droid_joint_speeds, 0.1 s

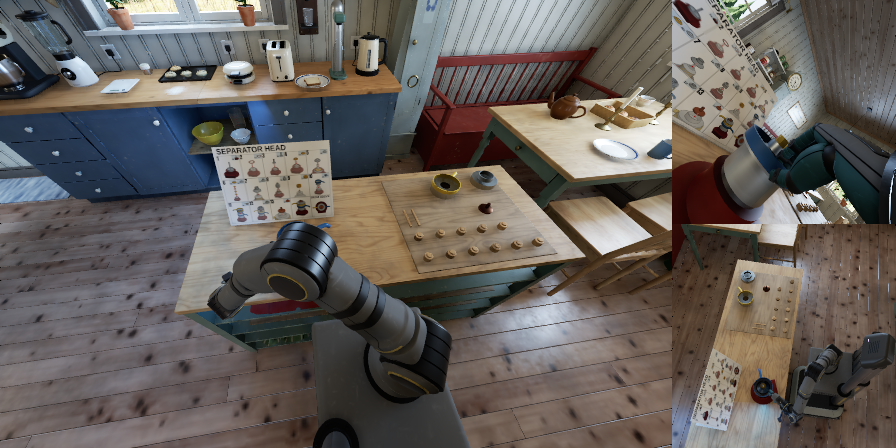R joints -55 44 12 103 103 -94 -33, 390 251 133, 49 -43 -76, 60 -46 65, 0, tips 12 32 104, 17 45 106, 4 45 106. Torso joints 560. Base. Head -8 52. Camera 14 149 725, 61 -9 -79, -15 -99 0

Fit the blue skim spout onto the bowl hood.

[-0.01, 0.05, 0.00, -0.01, 0.00, 0.00, 0.04, 1.00, 0.000, 0.000, 0.000, 0.000, 0.000, 0.000, 0.000, 0.000, 0.000, 0.000, 0.000, 0.000, 0.00, 0.00, 0.00]
